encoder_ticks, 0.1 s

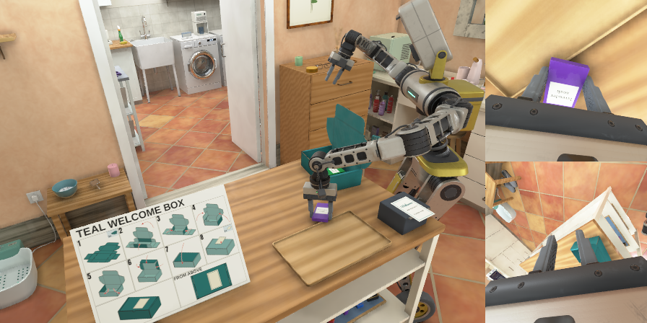R joints 130 71 -95 123 101 -91 -38, 393 -268 324, 44 7 -90, -90 0 -44, 32. L joints 93 48 -117 68 96 -74 -87, 513 391 24, -6 13 -99, 95 -28 -10, 55. Torso joints 436. Base. Camera 681 1349 800, 9 -86 -49, -100 -7 -6
3528,2852,967,3443,3196,1009,1617,32,3111,2589,716,2827,3137,1207,1061,55,436,0,0,2048

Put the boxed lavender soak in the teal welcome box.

3528,2852,967,3443,3196,1010,1617,32,3116,2592,719,2831,3138,1202,1058,46,436,0,0,2048
